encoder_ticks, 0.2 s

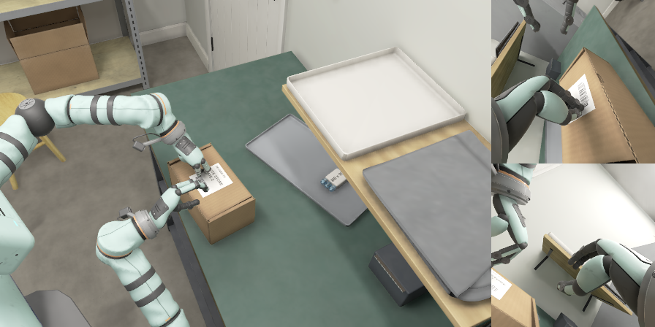R joints 55 10 -48 120 -20 -111 87, 529 -16 1033, 89 -17 -42, 42 -8 91, 34, tips 12 16 104, 17 62 105, 4 63 105. L joints 89 55 -60 87 120 -66 -22, 608 84 956, 25 -5 -97, -12 99 -8, 0, tips 10 -35 103, 19 -38 104, 3 -42 106. Torso joints 166. Base. Camera 197 -520 1856, 44 47 -77, 74 -68 1
2674,2161,1506,3415,1816,786,3034,34,12,16,104,17,62,105,4,63,105,3059,2677,1365,3043,3411,1301,1796,0,10,-35,103,19,-38,104,3,-42,106,166,0,0,2048

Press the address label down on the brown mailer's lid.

2675,2160,1506,3416,1817,785,3033,34,13,16,104,17,62,105,4,62,105,3073,2673,1364,3042,3413,1293,1811,0,11,-37,102,19,-41,105,3,-41,105,166,0,0,2048
